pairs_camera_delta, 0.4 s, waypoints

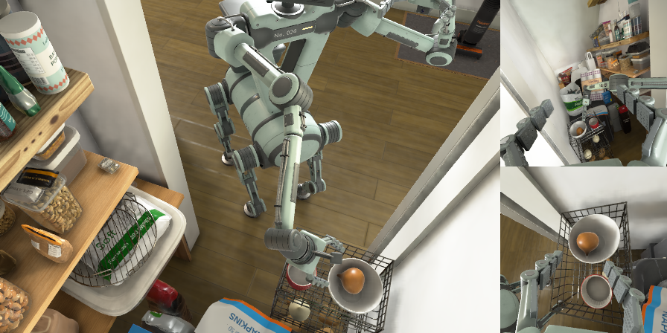R 210 255 928, 58 41 70, -46 88 -14, 84. L 356 -331 815, -60 69 -40, -79 -43 43, 116. Camera 1627, 1 -57 -82

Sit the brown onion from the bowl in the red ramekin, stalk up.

R: position x=+32 y=+21 z=+11 rotation rx=-4.0 ry=-1.3 rz=-3.7 | L: position x=+0 y=+0 z=+0 rotation rx=-0.1 ry=+0.0 rz=+0.0
